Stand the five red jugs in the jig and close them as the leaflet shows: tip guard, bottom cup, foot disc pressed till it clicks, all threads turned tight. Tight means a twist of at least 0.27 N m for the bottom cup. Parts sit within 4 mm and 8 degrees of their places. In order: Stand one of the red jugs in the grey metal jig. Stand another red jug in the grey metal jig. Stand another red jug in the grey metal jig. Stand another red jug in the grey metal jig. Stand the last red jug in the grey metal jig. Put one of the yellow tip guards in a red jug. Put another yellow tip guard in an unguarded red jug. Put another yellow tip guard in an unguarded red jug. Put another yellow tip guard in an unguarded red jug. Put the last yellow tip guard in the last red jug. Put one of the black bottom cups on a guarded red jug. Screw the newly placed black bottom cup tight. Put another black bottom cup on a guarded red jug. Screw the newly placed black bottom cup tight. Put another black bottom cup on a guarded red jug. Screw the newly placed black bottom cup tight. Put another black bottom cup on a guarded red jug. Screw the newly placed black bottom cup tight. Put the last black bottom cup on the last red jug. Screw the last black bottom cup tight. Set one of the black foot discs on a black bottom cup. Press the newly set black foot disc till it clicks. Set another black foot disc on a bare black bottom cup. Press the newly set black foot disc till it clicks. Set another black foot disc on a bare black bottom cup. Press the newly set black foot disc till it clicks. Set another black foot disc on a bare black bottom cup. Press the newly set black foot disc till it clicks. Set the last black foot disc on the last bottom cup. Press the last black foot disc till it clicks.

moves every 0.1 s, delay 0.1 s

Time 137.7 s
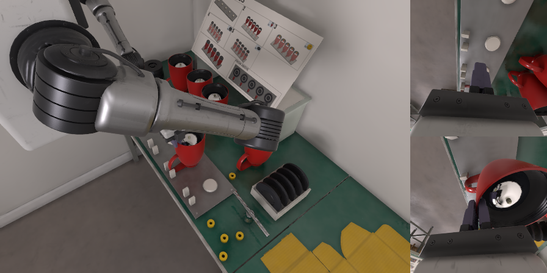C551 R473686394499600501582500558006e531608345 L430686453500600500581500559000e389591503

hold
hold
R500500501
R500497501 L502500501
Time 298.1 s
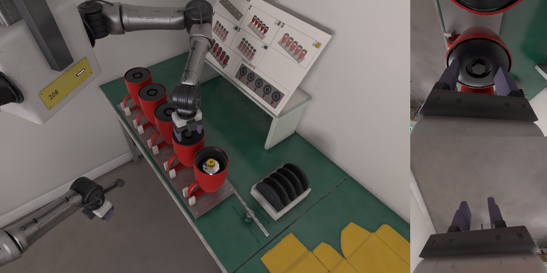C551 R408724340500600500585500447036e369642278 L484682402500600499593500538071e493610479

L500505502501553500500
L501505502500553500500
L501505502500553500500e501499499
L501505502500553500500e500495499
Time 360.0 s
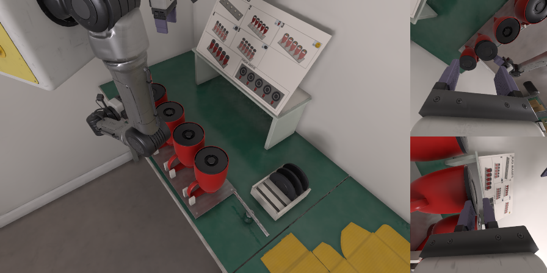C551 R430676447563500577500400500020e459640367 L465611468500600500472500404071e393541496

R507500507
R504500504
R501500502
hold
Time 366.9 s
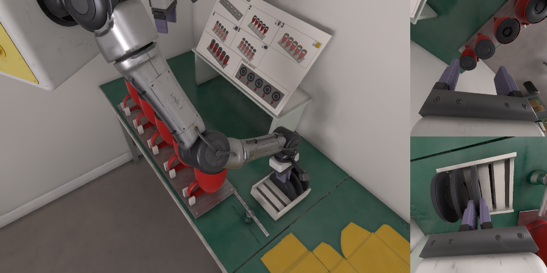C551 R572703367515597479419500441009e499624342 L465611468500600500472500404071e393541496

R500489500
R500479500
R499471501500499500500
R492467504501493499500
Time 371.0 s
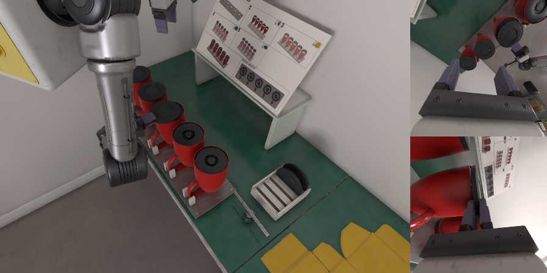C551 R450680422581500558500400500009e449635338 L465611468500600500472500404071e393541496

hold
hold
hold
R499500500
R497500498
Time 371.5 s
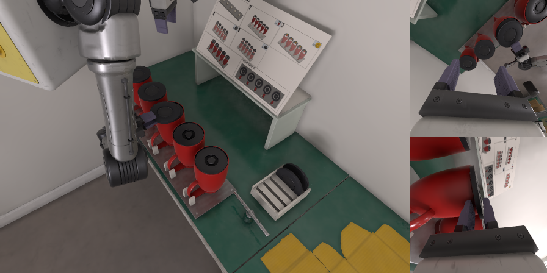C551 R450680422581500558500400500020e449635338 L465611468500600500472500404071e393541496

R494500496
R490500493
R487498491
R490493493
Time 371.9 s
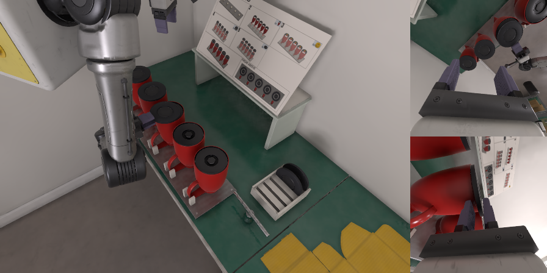C551 R448680420581500558500400500020e448635337 L465611468500600500472500404071e393541496

R497489498
R505491504
R510496507
R511499508
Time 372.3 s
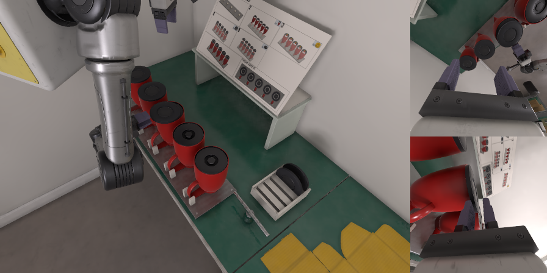C551 R446677419581500558500400500020e448634335 L465612468500600500472500404071e393541496

R511500507
R508500505
R505500503
hold
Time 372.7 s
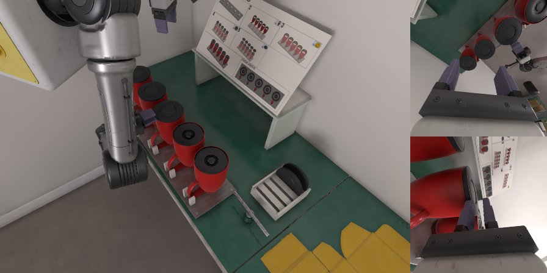C551 R450676422581500558500400500020e450634336 L465611468500600500472500404071e393541496

hold
R499498500
R498494499
R498489499499500501500
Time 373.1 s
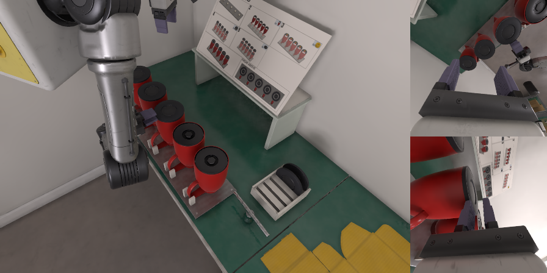C551 R451676422581500558500400500020e450634336 L465611468500600500472500404071e393541496

R500487499498500502500
R508491505495500507500
R518496512492500512500
R525500517489500515500
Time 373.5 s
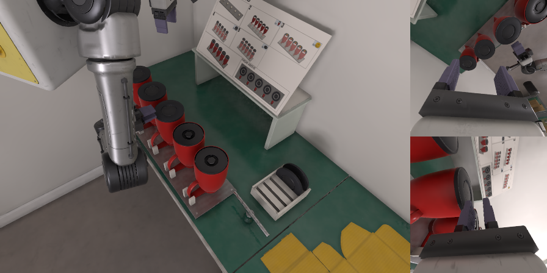C551 R451672423581506558505400504020e451633333 L465612468500600500472500404071e393541496

R526503518488500517500
R523504518489500516500e511501503
R520504515491499514500
R512506509494499508500
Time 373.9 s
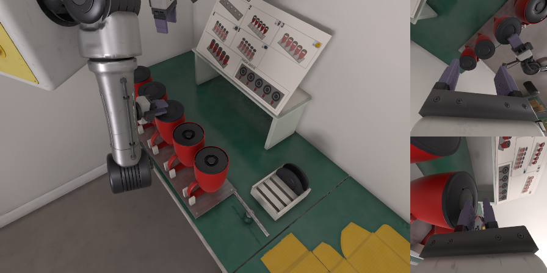C551 R462673430577534554527406520020e454633332 L465611468500600500472500404071e393541496

R503509502498500503500
R498510499
R499509499
R500509499
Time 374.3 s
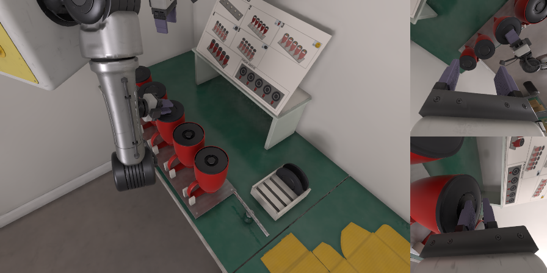C551 R464675432574542553534409524018e456633334 L465611468500600500472500404071e393541496

R500510499
R500510499
hold
hold
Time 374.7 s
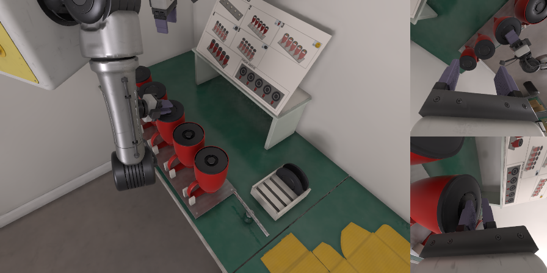C551 R464676432574540553533409523016e456633334 L465612468500600500472500404071e393541496

R500506499
R501501499
R503492499499501503500
R508482497501503505500
R523480491507508512500
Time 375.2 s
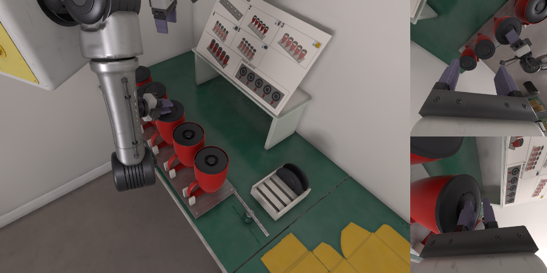C551 R465673432574543552536410524020e456633332 L465612468500600500472500404071e393541496

R538485483513515520504
R551492476517522526500
R557498474519527530500
R560503473519531530500e513490484
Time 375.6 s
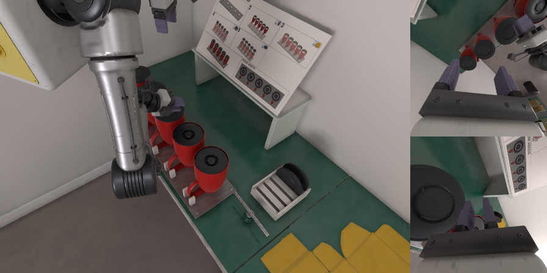C551 R479668426571554545561420500020e459629325 L465611468500600500472500404071e393541496

R560506473519533528500e511493489
R559511472517535526500
R559514472516537525500
R559516472515539524500
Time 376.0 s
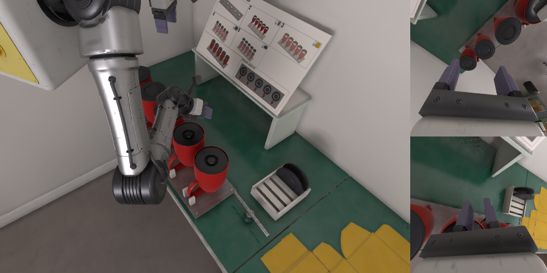C551 R508671413561574528573463442024e464627321 L465611468500600500472500404071e393541496

R559516472514540522500e506508515
R558517471512541519500e509510521
R557517470510542517500
R556518468508544516500
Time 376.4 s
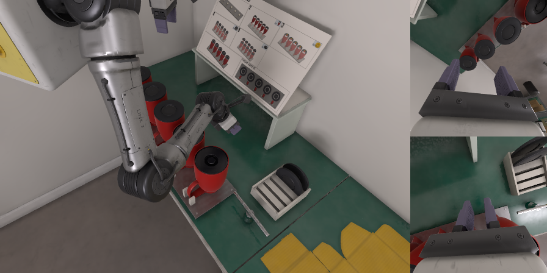C551 R534678401548587512531496405024e467631329 L465611468500600500472500404071e393541496

R555518467506544514500
R554518466504545511500
R554518466503546510500e534504541
R553517468501545508500e542498540
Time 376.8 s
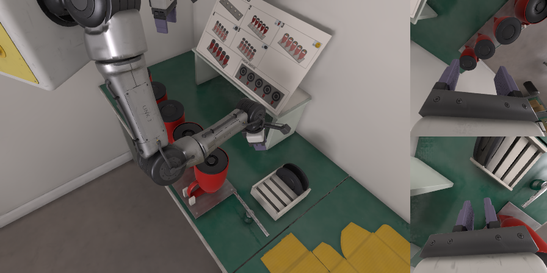C551 R554685388533594496474505403024e474634342 L465611468500600500472500404071e393541496

R550515470499541505500
R537511477497531503500
R523507485497520502500
R511503493498510500500
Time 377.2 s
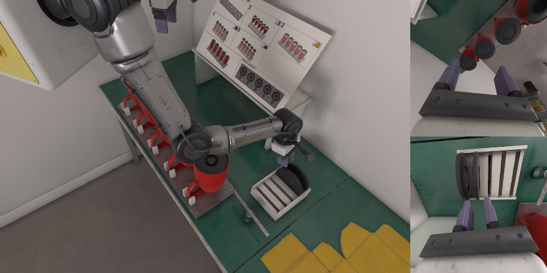C551 R574692376517597482425501434024e491632357 L465611468500600500472500404071e393541496

hold
hold
hold
hold
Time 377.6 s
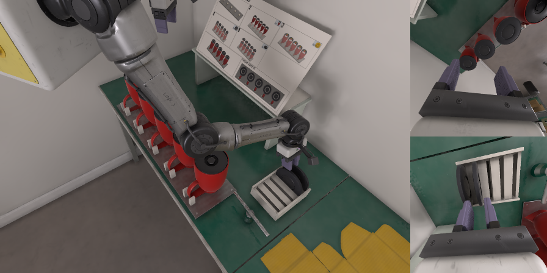C551 R577692375515597480419500441024e494631359 L465611468500600500472500404071e393541496

hold
R501504499
R503509498
R504514496
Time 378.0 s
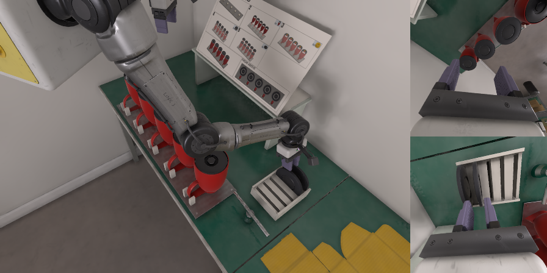C551 R578694374515597479419500441024e495631360 L465611468500600500472500404071e393541496

R504518496
R503518496
R502515497
R501510498
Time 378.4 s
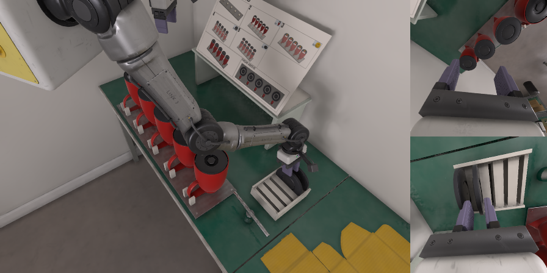C551 R579701373515597479419500441024e497630361 L465611468500600500472500404071e393541496

R501507498500500500476
hold
hold
hold
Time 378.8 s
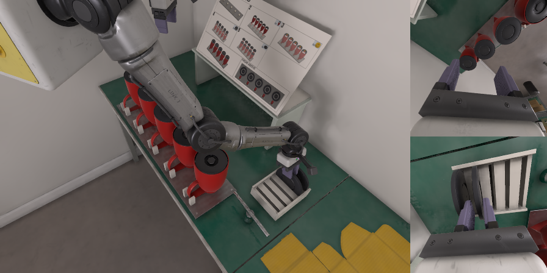C551 R579703372516597479419500441016e499629362 L465611468500600500472500404071e393541496

hold
hold
hold
R500495500
R499489500
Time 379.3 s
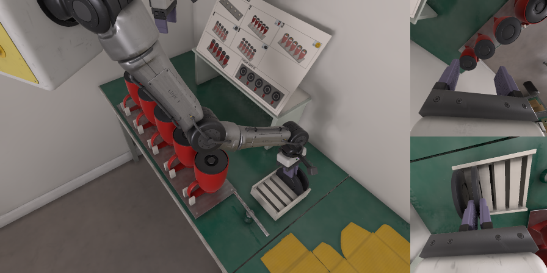C551 R579703372516597479419500441009e498629362 L465611468500600500472500404071e393541496

R500479500
R499472500500499500500
R493467501500494499500
R483466503500487496500
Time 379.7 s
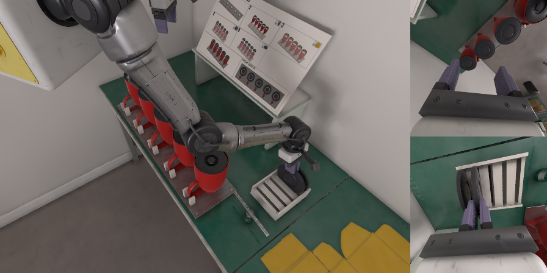C551 R579693372516597480420501440009e494631357 L465611468500600500472500404071e393541496

R468466505498476493500
R456467507497466489500e449505449
R450468508495461487500
R448468508493460486500
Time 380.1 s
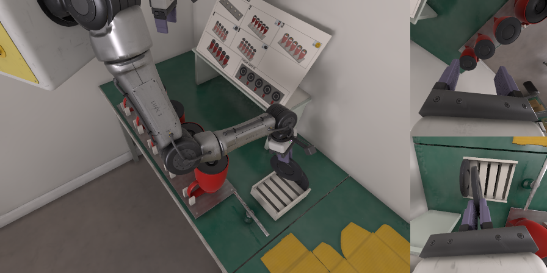C551 R564678375535593487450507414009e474633338 L465611468500600500472500404071e393541496

R448467509490461484500
R448469510488462483500
R446474511485464481500e465474452
R445478511483465480500e466473459
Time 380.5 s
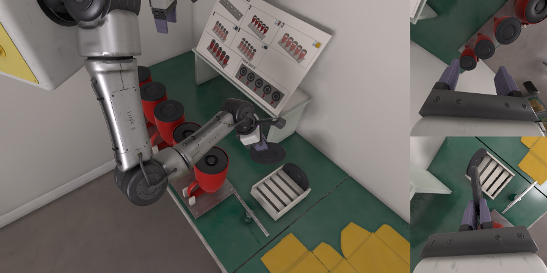C551 R542665378560580500504497400009e457624316 L465612468500600500472500404071e393541496

R442484512481467479500e462476469
R441490513480469478500e459479479
R441496514478471476500e456483487
R441501515477473475500e457486494
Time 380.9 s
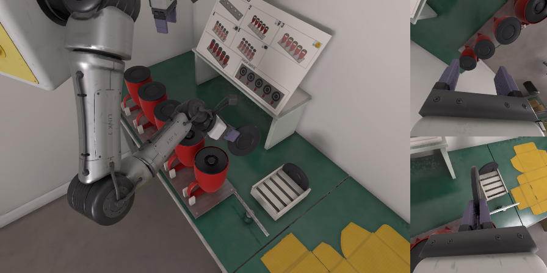C551 R521659382577562511538467414009e445617307 L465611468500600500472500404071e393541496

R442507515476477475500e461490501
R444513515475479474500e470494505
R446519516474481473500e481501510
R447524516473483472500e489508514
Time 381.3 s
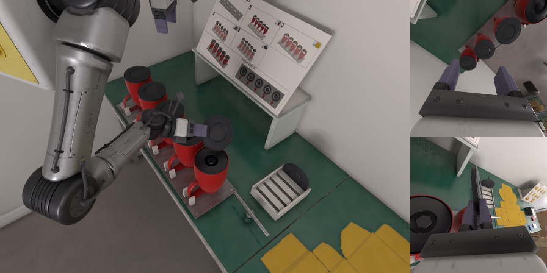C551 R494662389591533524541422453009e427613308 L465611468500600500472500404071e393541496

R449525516473487472500e493514520
R453525515475490473500e494517524
R464520512481493478500e495515522
R478513507488496486500
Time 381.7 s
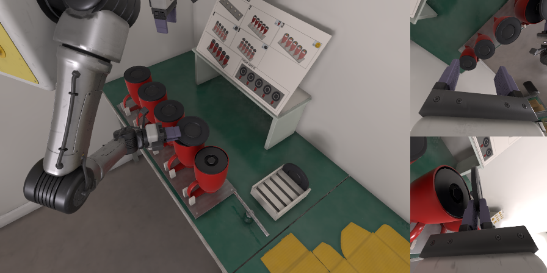C551 R475672394594509532513402489009e425618315 L465611468500600500472500404071e393541496

R491506503494499493500
hold
R500500500
hold
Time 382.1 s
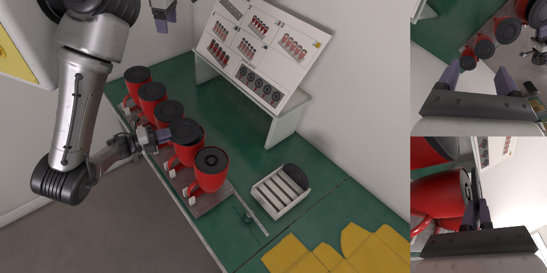C551 R469675396594500535500400500009e424620319 L465611468500600500472500404071e393541496

hold
hold
R500504500
R500508501
R500510501
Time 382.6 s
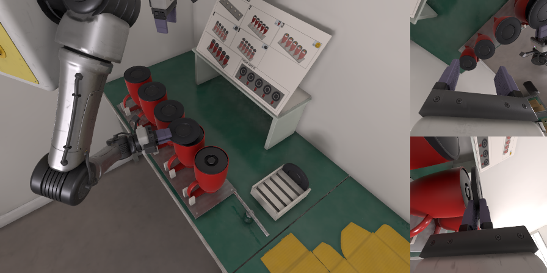C551 R469676396594500535500400500009e424621319 L465611468500600500472500404071e393541496

R500510501
R500508500
R500505500500500500511
hold
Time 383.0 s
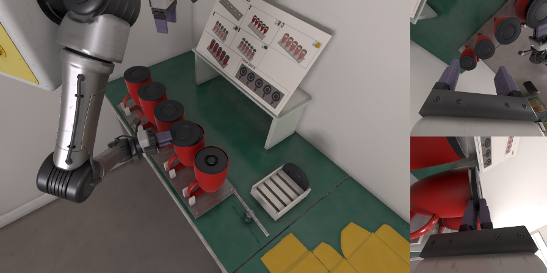C551 R469680396594500535500400500009e425623322 L465611468500600500472500404071e393541496

hold
hold
hold
hold
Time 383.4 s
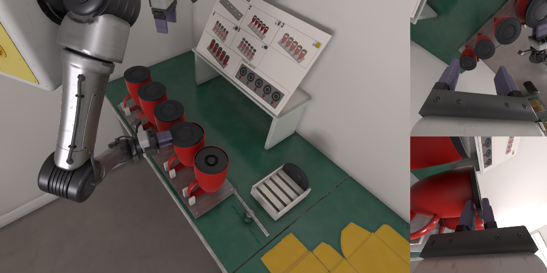C551 R469680396594500535500400500020e425623322 L465611468500600500472500404071e393541496

hold
R497500499
R494500498
R488500496
R485498494
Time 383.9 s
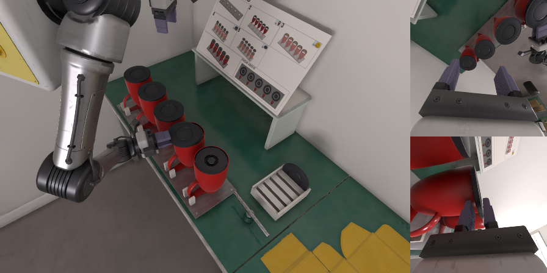C551 R467680396594500535500400500020e425622322 L465611468500600500472500404071e393541496

R489493495
R498489498
R506492501
R511496504
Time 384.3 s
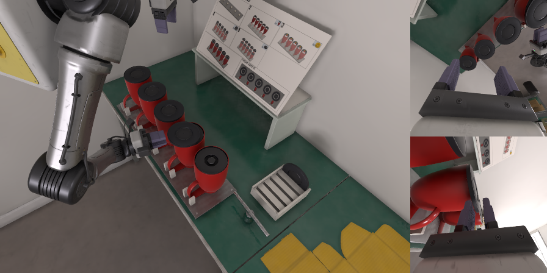C551 R464677394594500535500400500020e422620320 L465611468500600500472500404071e393541496

R513499505
R513499505
R509500503
R505500502
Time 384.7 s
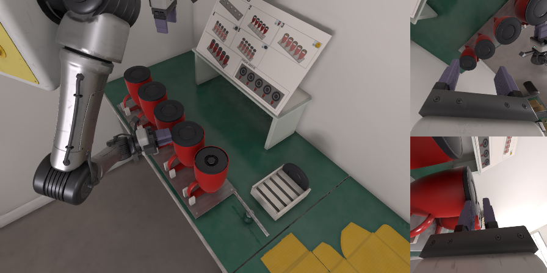C551 R469676396594500535500400500020e425621320 L465611468500600500472500404071e393541496

hold
hold
R499497499
R499494499
